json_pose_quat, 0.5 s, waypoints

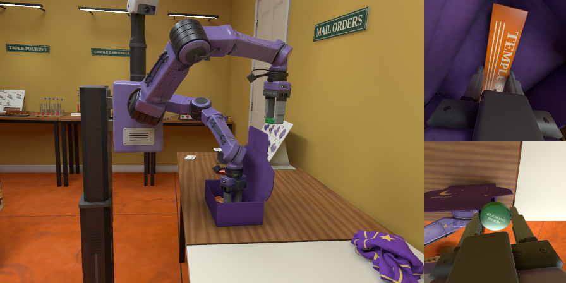R 480 -320 1178, 0 0 -100, 6 -100 0, 55. L 397 -183 819, 0 0 -100, -93 -38 0, 42. Base. Camera 3 -1314 1306, 25 95 -19, 97 -25 4
{"right": {"position": [0.480, -0.320, 1.178], "rotation": [0.001, -1.000, -0.032, 0.001], "gripper": 0.055}, "left": {"position": [0.397, -0.183, 0.819], "rotation": [0.000, -0.831, 0.557, -0.002], "gripper": 0.042}, "base": [0.000, 0.000, 0.000]}

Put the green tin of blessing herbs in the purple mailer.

{"right": {"rotation": [-0.001, -0.999, -0.035, 0.000], "gripper": 0.051}, "left": {"position": [0.395, -0.182, 0.823], "rotation": [-0.001, -0.830, 0.558, 0.002], "gripper": 0.063}, "base": [0.000, 0.000, -0.001]}
